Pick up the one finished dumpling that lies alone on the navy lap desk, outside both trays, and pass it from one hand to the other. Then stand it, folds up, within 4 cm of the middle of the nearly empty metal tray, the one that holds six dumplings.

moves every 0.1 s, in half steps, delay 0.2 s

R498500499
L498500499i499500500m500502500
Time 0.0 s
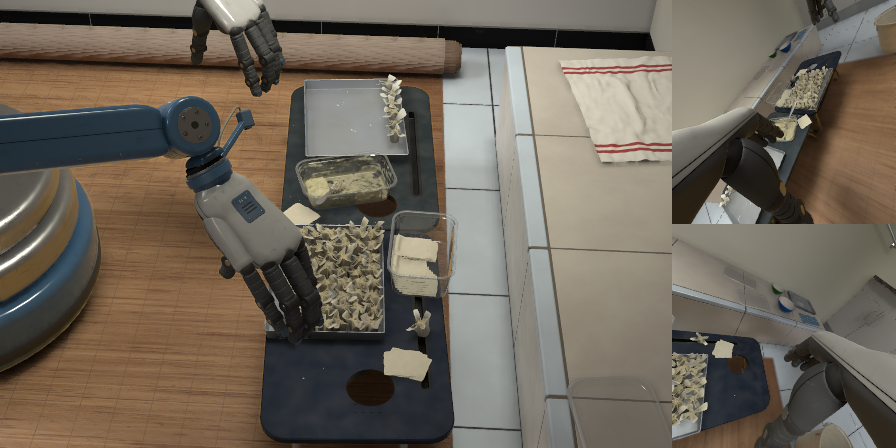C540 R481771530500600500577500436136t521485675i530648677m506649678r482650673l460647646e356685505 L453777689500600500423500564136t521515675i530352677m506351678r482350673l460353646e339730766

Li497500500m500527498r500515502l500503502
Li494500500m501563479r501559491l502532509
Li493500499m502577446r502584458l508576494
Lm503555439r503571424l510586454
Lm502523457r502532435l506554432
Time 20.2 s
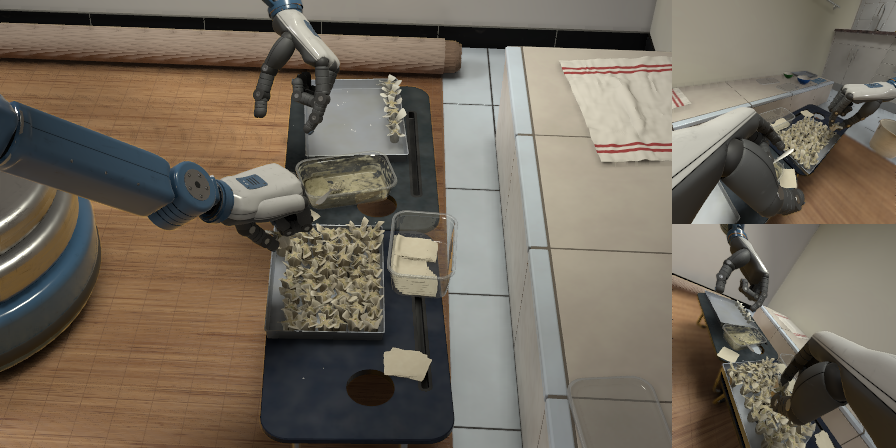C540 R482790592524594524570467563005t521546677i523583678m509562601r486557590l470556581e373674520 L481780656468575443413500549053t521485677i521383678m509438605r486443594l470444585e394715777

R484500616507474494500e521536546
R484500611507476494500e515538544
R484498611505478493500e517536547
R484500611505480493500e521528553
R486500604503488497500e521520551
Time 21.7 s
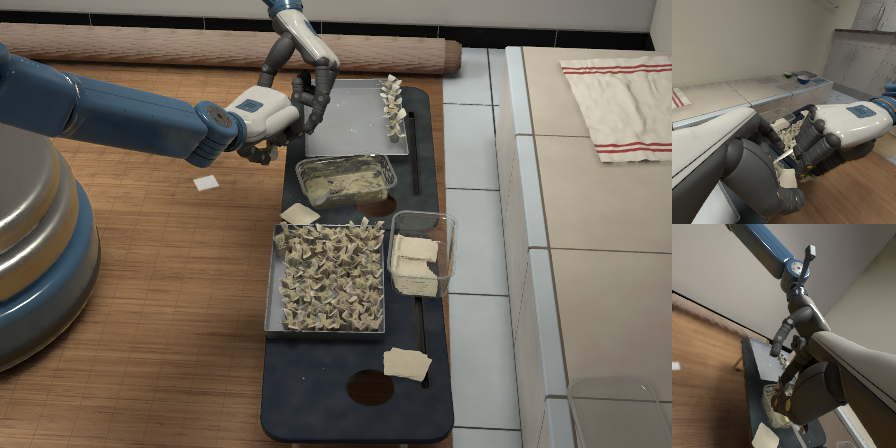C540 R475789645520591537545458579005t521546677i523583678m509562601r486557590l470556581e383685541 L481780656468575443413500549053t521484677i521383678m509438605r486443594l470444585e394715777

L476538472t500489500i500510500
R497500501 L477540470t500489500i500511500
L482534474t500490500i500511500
L488526481t500491500i500511500
L490518486t500490500i500511500
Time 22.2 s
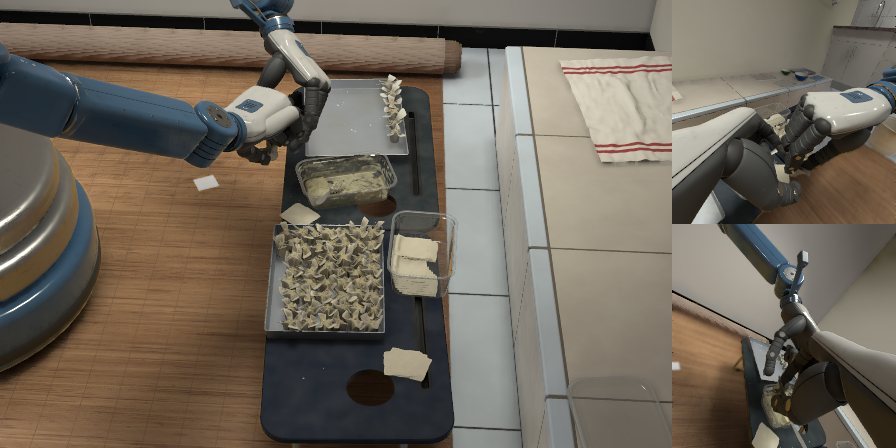C540 R475789645521591537545458579005t521546677i523583678m509562601r486557590l470556581e382685541 L477789649467575443413500549030t521469677i521397678m509438605r486443594l470444585e393720773

Lt500490500i500511500
Lt500489500i501512500
Lt500490500i500507500
Lt500496500i500506500
hold
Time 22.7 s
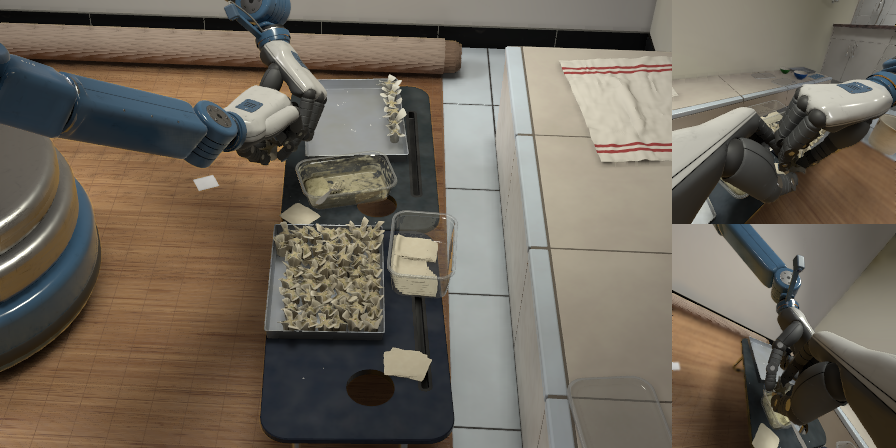C540 R475789645521591537545458579005t521546677i523583678m509562601r486557590l470556581e382685541 L476791647468575443413500549007t521454677i522414679m509438605r486443594l470444585e392722772

Lt500498499i501505499m500500499r499500498l500500498
L498502499i501505499m500500498r499500497
Lt500497499m500500497l500500497
L498500499r500500498
R500500500 Lm500500498
Lr500499499
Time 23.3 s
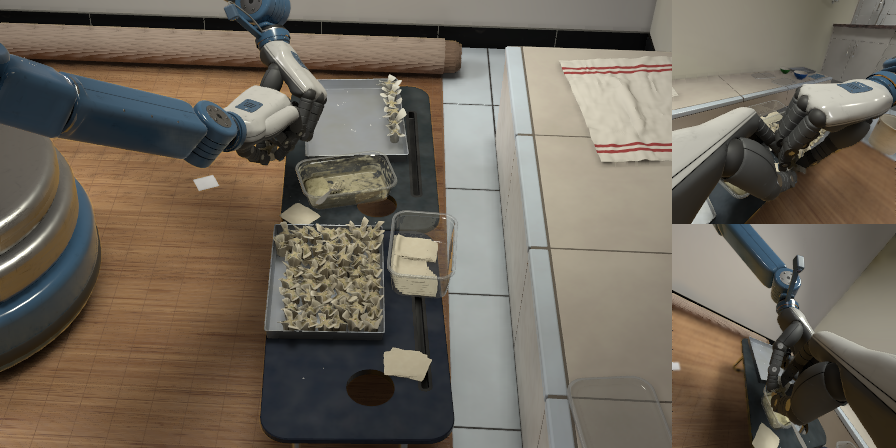C540 R475789645520591537545458579005t522546677i523583678m509562601r486557590l470556581e382685541 L476791647468575443413500549005t521453677i522416679m509438602r486443591l470444582e392722772

hold
Ri500499500
Rt499500500i500503500m500499502r500500501l500500501 Lt500498500i500503499m500500501
Rt500497500i499506500m500500503r500500503l500500503 Lr500500501
Ri499507500m500500503 Ll501500501
Rt500497500m500500502r500500503
Ri499503500
hold
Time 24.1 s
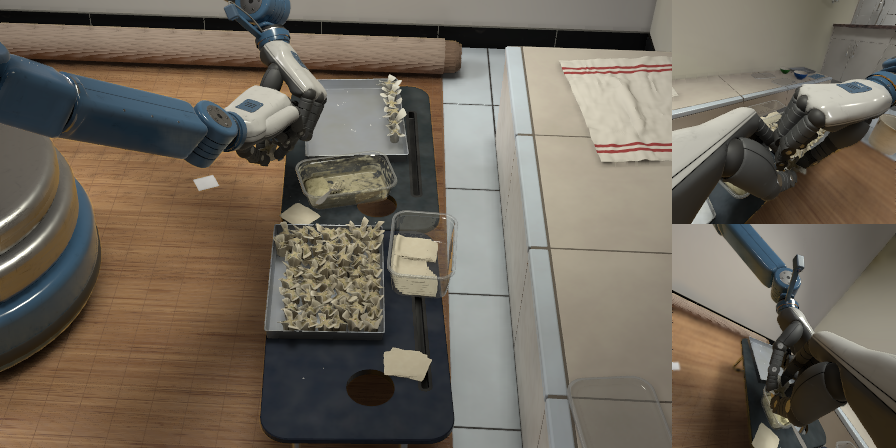C540 R475789645520591537545458579011t521543677i522589678m509562605r486557594l470556584e383685541 L475791647468575443413500549004t521453677i522417679m509438602r486442591l470444583e392722772

hold
R497496497 Lm500500501r500500501
R495488492
R490474481 L500502504
R482462470 L507506511
R471452453 L512508524
R461450432 L522506538
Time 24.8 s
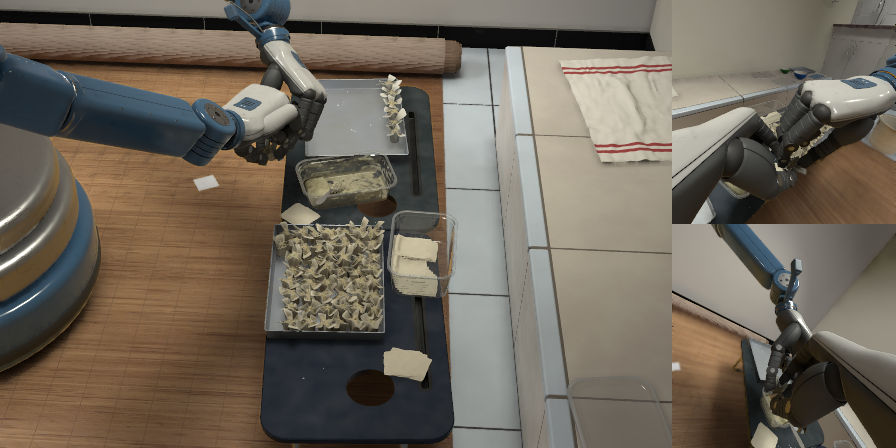C540 R474786642521591537545458579012t521542677i522589678m509562605r486557594l470556584e381681536 L476791648468575442413500549004t521453677i522417679m509438603r486443592l470444583e392722772

R456454424e470444427 L533506560500498500500
R457466426e474444439 L543506578500494500500
R466478442e483452459 L550506594497488501500
R477490459i500501500m499500500e488466474 L554504601495482502500
R485496477e497478490 L554502601493480502500
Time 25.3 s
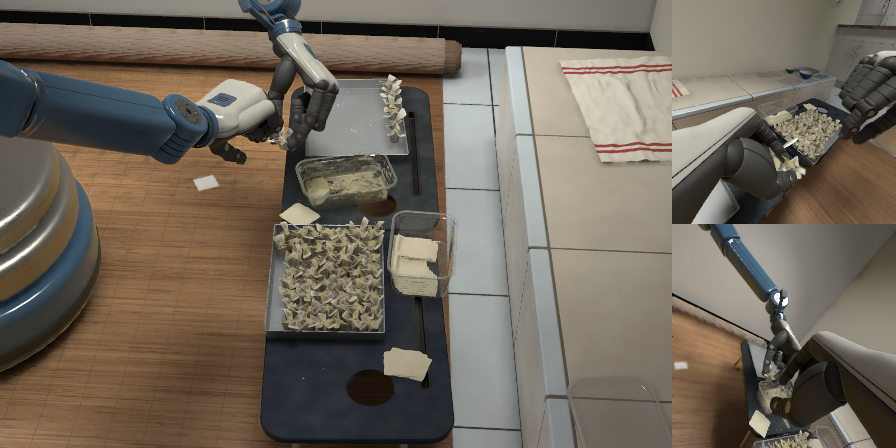C540 R464775626522591536545458579012t521542677i522589678m509562605r486557594l470556584e374669518 L484793662469575441412500547004t521453677i522417679m509438603r486443592l470444583e390720774

Re501486498 L552506601493478502500
Ri500501500 L554506601493476502500
L554506601492474503500
Ri501501500 L552512601492474503500
R498500499 L551522598493476502500e497518484
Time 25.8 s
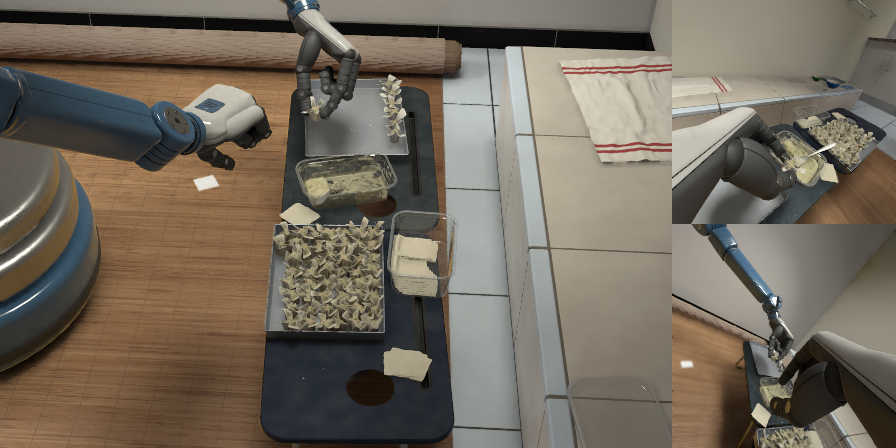C540 R462774622521591537545458579012t521542677i522589678m508562605r486557594l470556584e373667517 L499793687480570432404501529004t521453677i522417679m509438603r486443592l470444583e383723773

Rm499500500 L549542591493478502500e507526475
L544560581495480502500e516534463
L535578565496484500500e524540453
L527584548e532538448
Rm499499500 L518578532502496501500
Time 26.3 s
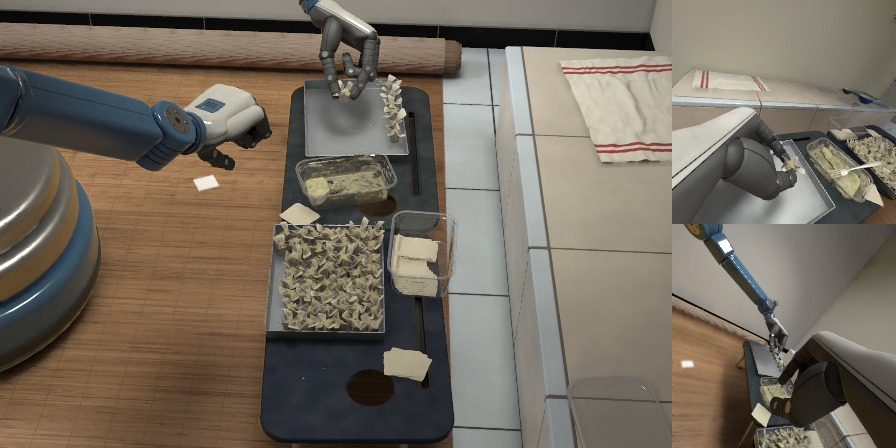C540 R462774622521591537545458579012t521542677i523590678m507562606r486557594l470556584e373667517 L512803710492564424401500511004t521453677i522417679m509438603r486443592l470444583e385731766

Ri500501500 L510562519
L505540508
Ri501501500 L501528503
L500516500
Ri501501500m499500499
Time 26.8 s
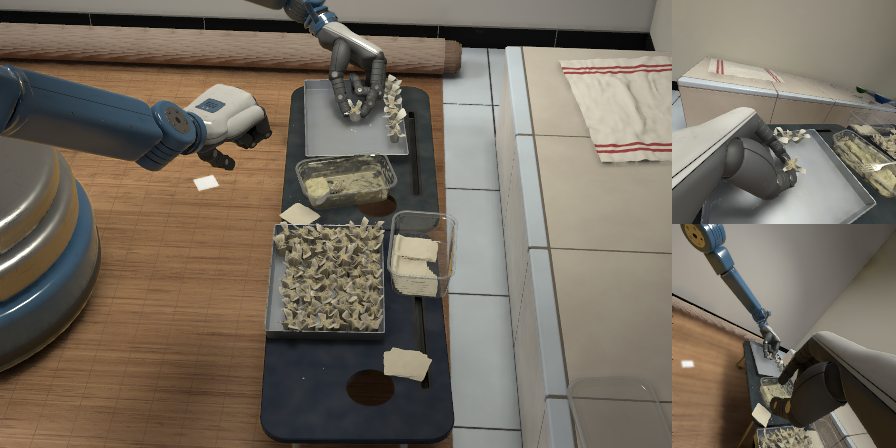C540 R462774622521591537545458579012t521542677i524589678m507562606r486557594l470556584e373667517 L516818716494564423400500508004t521453677i522417679m509438603r486443592l470444583e392736757

Ri500501500
Rm499500500
hold
Rm499500500 L498504499t500499500i500501500l500500501
Ri500501500 Lt500505500i500494500m499500501r500500501
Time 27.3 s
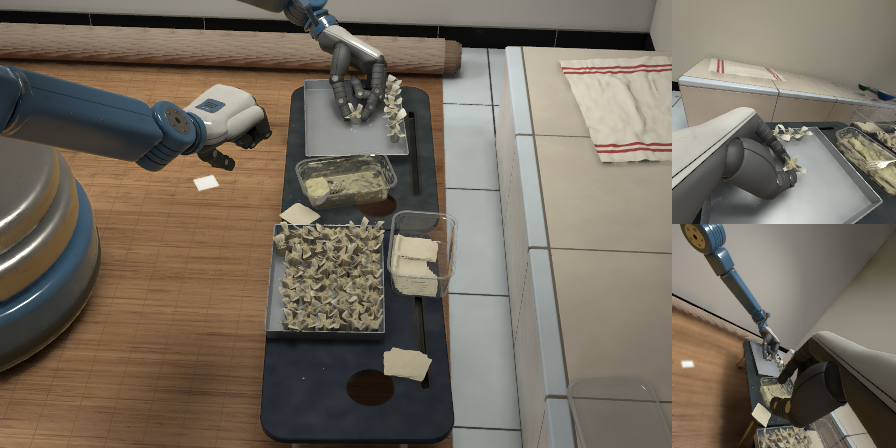C540 R462774622521591537545458579012t521542677i525590678m506562606r486557594l470556584e373667517 L516819716494565424400500508004t521453677i522417679m509438603r486443592l470444583e392736757

Rm499500500 Lt500511500i499487500m499500502r500500502l500500502
Ri501501500m499500500 Lt500513500i499485500
Rm498500500 Lt499511500i499489500
Lt499507499l499500501
Ri501501501 Lt499505499
Rm499500500
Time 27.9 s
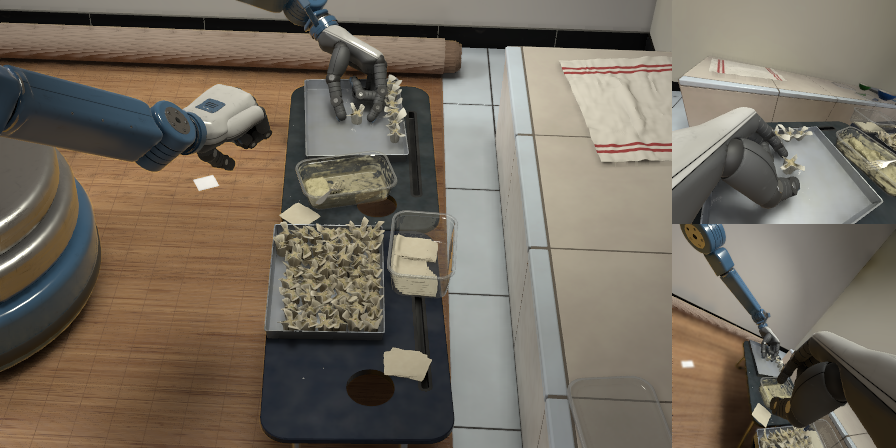C540 R462774622521591537545458579012t521542677i527589678m504562606r486557594l470556584e373667517 L516819717494565425400500508025t521466677i522402679m508438605r486443594l470445584e391736757

Ri501501500m498500500 L497498501t500502500l500500501
L499492508t500500501
L500478522t500498501
Ri500501500m498499499 L502460535t500497500
Ri501501500 L504444553t500497500
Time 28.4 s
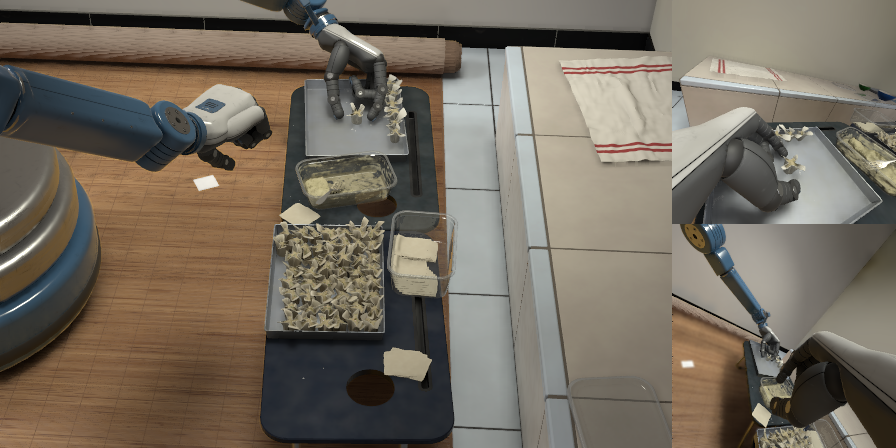C540 R462774622520591537545458579012t521542677i529589678m503562606r486557594l470556584e373667517 L516818718494565424400500508028t521469677i522401678m508438605r486443594l470445585e391736758

L505432566
Rm499500500 L505430572l501500500
L505436566498500499500e505460538
L502452550
L502468535
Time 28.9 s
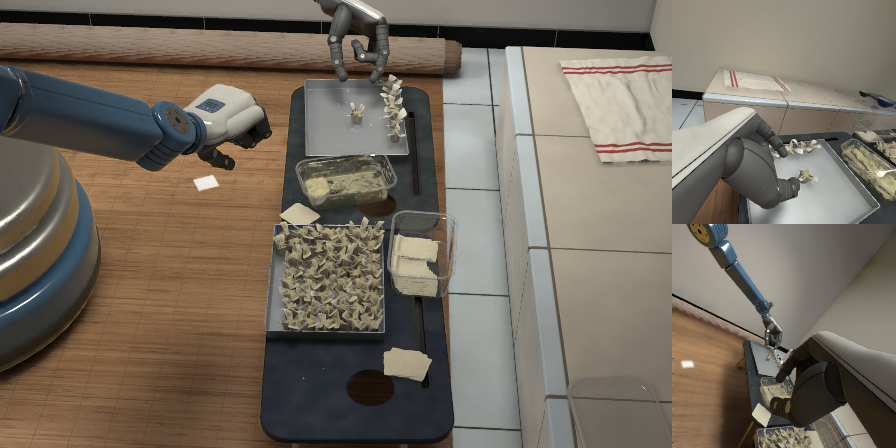C540 R462774622521591537545458579012t521542677i530590678m502562606r486557594l470556584e373667517 L517802734494565424400500508025t521466677i522401678m508438605r486443594l470445585e390727768

Rr499500500 L499484519
hold
L500498500
hold
hold
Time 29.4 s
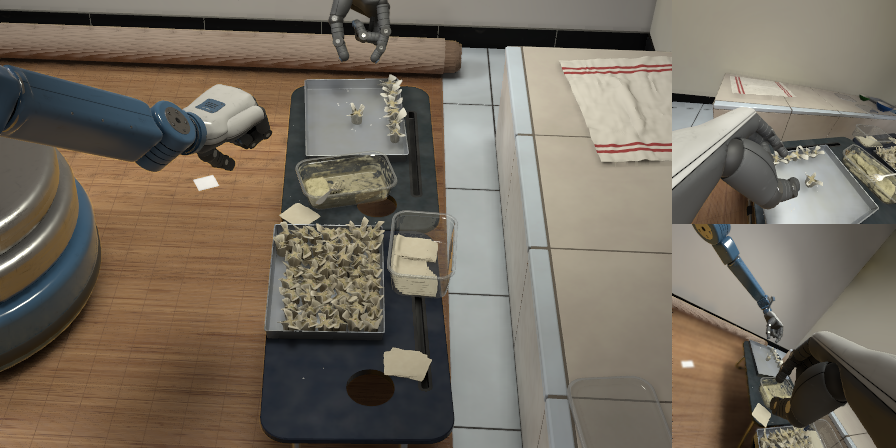C540 R462774622521591537545458579012t521542677i530590678m502562606r485557594l469556584e373667517 L517797739494564424400500508025t521466677i522401678m508438605r486443594l470445585e391724770

hold
hold
hold
hold
hold
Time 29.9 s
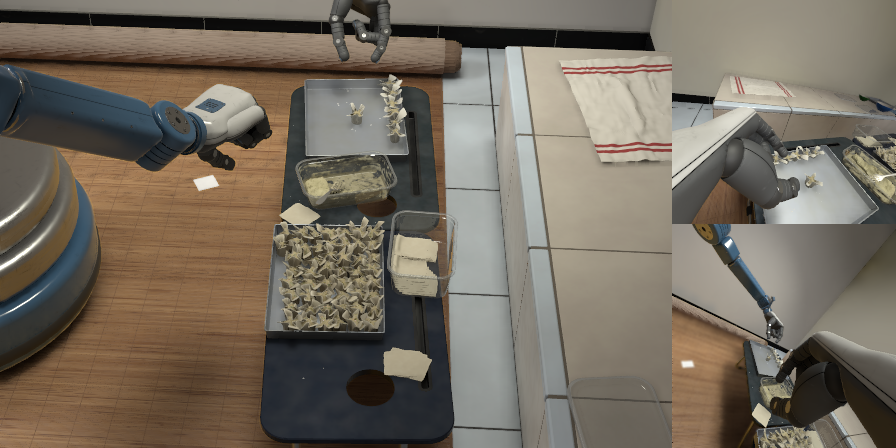C540 R462774622521591537545458579012t521542677i530590678m502562606r485557594l469556584e373667517 L518797739494564424400500508025t521466677i522401678m508438605r486443594l470445585e391724770

hold
hold
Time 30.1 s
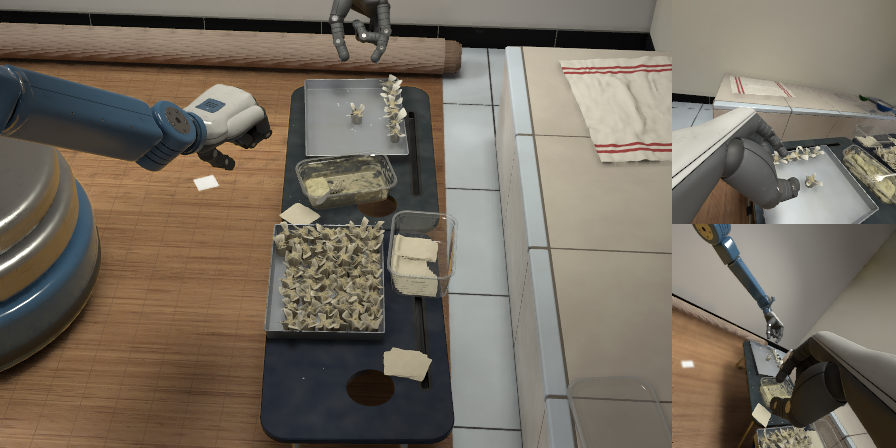C540 R462774622521591537545458579012t521542677i530590678m502562606r485557594l469556584e373667517 L518797739494564424400500508025t521466677i522401678m508438605r486443594l470445585e391724770

hold
hold
hold
hold
Rr501500500
hold
hold
hold
hold
hold
Rr499500500
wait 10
Rr501500500
hold
hold
hold
hold
hold
Rr499500500
done
